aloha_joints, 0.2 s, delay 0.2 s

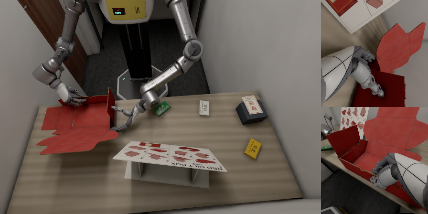R joints 5 33 4 116 64 -82 19, 526 -304 62, -19 53 -82, 97 21 -9, 0, tips 18 46 132, 24 60 134, 6 59 133, -11 57 130. L joints 54 28 -79 82 65 -2 119, 683 -118 83, -12 -99 3, -78 12 61, 103, tips 9 9 133, 25 -111 135, 7 -110 135, -11 -110 132. Torso joints 730. Base. Camera 1085 110 899, -48 4 -88, 9 100 -1
[0.948, 0.496, -1.378, 1.423, 1.137, -0.029, 2.085, 0.99, 0.009, 0.009, 0.133, 0.025, -0.111, 0.135, 0.007, -0.110, 0.135, -0.011, -0.110, 0.132, 0.083, 0.574, 0.073, 2.031, 1.110, -1.426, 0.338, 0.00, 0.018, 0.046, 0.132, 0.024, 0.060, 0.134, 0.006, 0.059, 0.133, -0.011, 0.057, 0.130, 0.730, 0.000, 0.000, 0.000]

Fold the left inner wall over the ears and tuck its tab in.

[0.604, 0.374, -0.972, 1.550, 0.695, -0.274, 2.053, 0.93, 0.009, 0.004, 0.134, 0.025, -0.105, 0.135, 0.007, -0.109, 0.135, -0.011, -0.107, 0.132, 0.083, 0.571, 0.066, 2.018, 1.112, -1.425, 0.329, 0.00, 0.022, 0.081, 0.111, 0.021, 0.039, 0.124, 0.005, 0.049, 0.129, -0.011, 0.053, 0.128, 0.730, 0.000, 0.000, -0.001]
